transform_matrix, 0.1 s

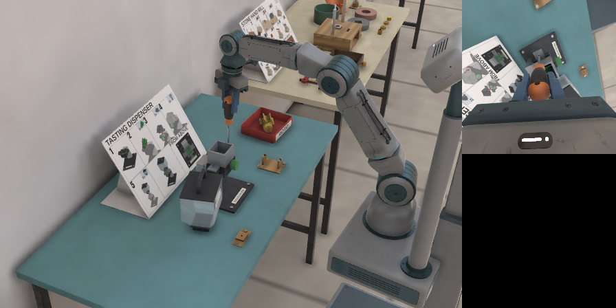R 626 45 1073, 2 5 -100, -96 27 -1, 32. Base. Camera -285 1510 2092, 43 -70 -57, -85 -53 0
matrix: -0.268 -0.963 0.023 0.626 -0.962 0.269 0.054 0.045 -0.059 -0.008 -0.998 1.073; gripper: 0.032
base: 0.000 0.000 0.000

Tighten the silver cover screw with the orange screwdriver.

matrix: -0.714 -0.699 0.042 0.625 -0.697 0.715 0.042 0.046 -0.060 0.001 -0.998 1.071; gripper: 0.023
